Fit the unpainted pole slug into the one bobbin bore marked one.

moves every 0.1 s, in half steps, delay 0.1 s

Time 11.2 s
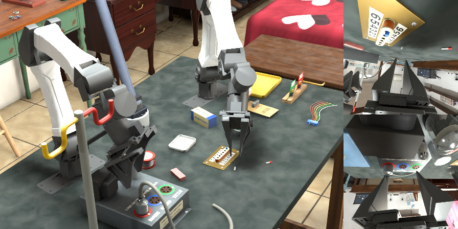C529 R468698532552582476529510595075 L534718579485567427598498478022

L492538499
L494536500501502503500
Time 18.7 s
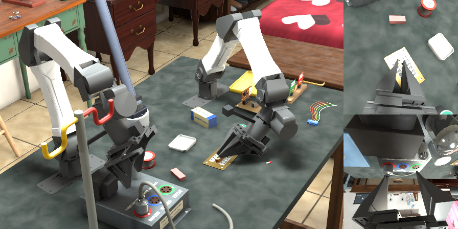C529 R468698532552582476529510595075 L523720588434573482475500597013

L479488498496504509500
L482488497496502509500
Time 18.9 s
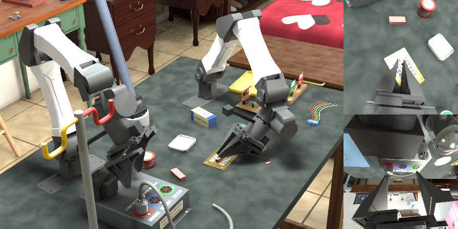C529 R468698532552582476529510595075 L522720588433572482475500597013

L486490497497502507500
hold
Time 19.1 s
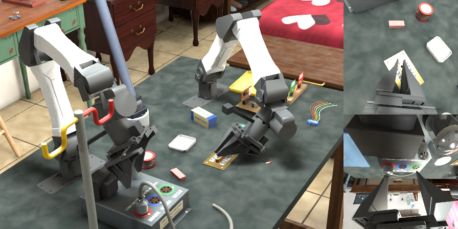C529 R468698532552582476529510595075 L521719588431570482475501597013

hold
hold
L494498500499502502487
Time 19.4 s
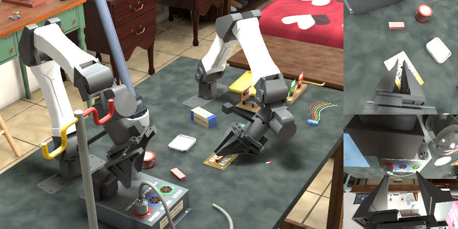C529 R468698532552582476529510595075 L521718587430569481475501597013

hold
hold
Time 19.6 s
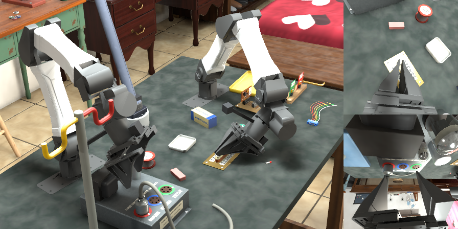C529 R468698532552582476529510595075 L521718587430569481475501597000

hold
L494502500500502500500
L496508498500502496500
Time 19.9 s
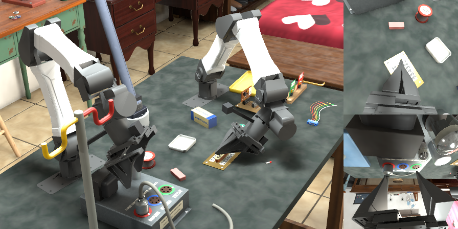C529 R468698532552582476529510595075 L521718587430569481475501597000

L498522504504502491500
L504540512511502489500
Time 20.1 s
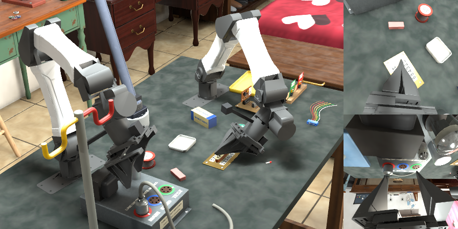C529 R468698532552582476529510595075 L521719587431570482476502597000

L506544518513502490500
L506544518
hold
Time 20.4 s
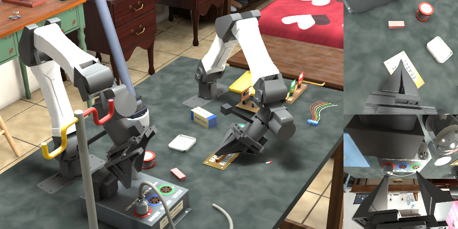C529 R468698532552582476529510595075 L521720587432571482476502597000

hold
L508496508504498495500
L513452501496494500515
L514424508494494500500
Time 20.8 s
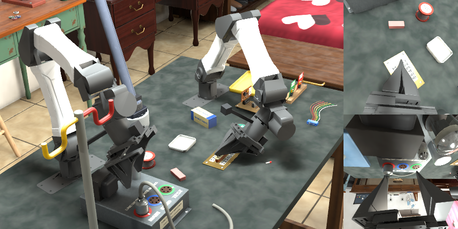C529 R468698532552582476529510595075 L521719587432571482476501597000

L519408517492492499540
L522406524492490499538
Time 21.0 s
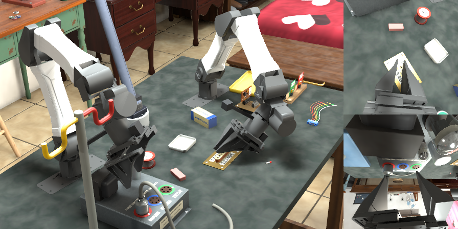C529 R468698532552582476529510595075 L522714588431570481474501596015

L523414529492490499537
L516440530
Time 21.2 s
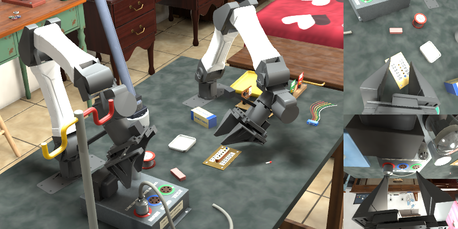C529 R468698532552582476529510595075 L524706590432570477471504596053

L508462527499496502500
L503480519
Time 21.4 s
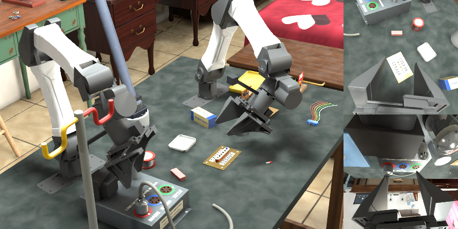C529 R468698532552582476529510595075 L526700592434570474469506595074

hold
hold
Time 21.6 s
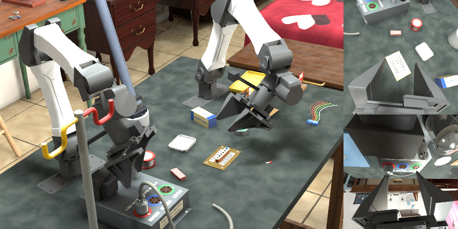C529 R468698532552582476529510595075 L527699594433570474468505595074

hold
hold
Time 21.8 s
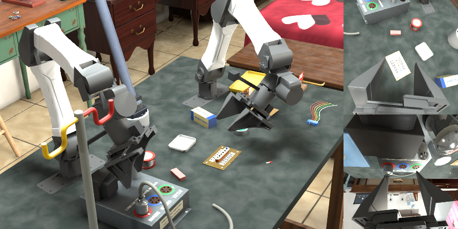C529 R468698532552582476529510595075 L527699594433570474468505595074

hold
hold
